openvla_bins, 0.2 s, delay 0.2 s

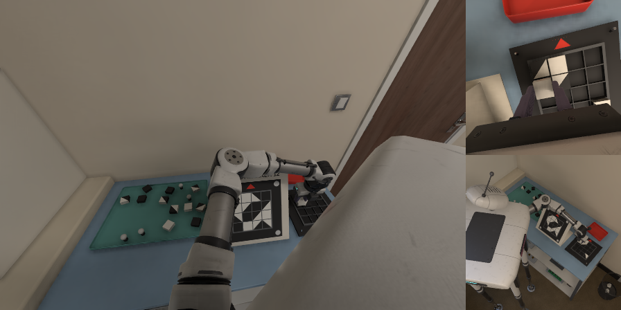R 320 208 731, -2 66 75, 99 -7 9, 35. Base. Head -40 37. Camera 667, 0 -80 -60

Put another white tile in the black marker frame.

128 132 131 128 128 128 58 128 128 128 128 128
